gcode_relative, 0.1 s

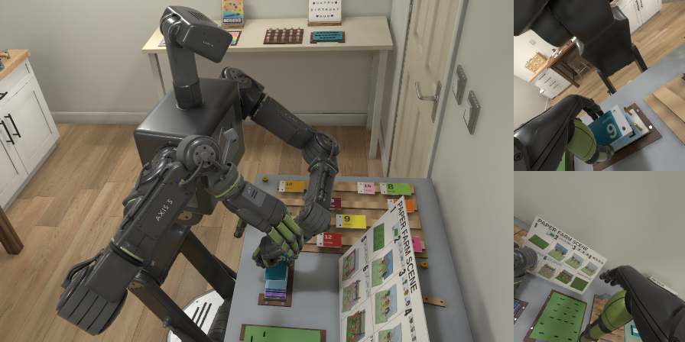R 302 -308 420, 0 0 -100, 100 0 0, 96, tips 15 -12 123, 21 106 124, 4 106 125, -13 107 122, -28 104 102. L 242 -92 77, 0 1 -100, 98 18 0, 55, tips 15 -10 125, 24 -80 126, 7 -80 126, -10 -41 60, -22 -40 55. Base. Camera 506 -874 1069, -27 73 -63, 95 30 -7

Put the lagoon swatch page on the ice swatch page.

T2 G91 G1 X0.0 Y0.0 Z0.0 A0.0 B0.0 C0.0 S40.3
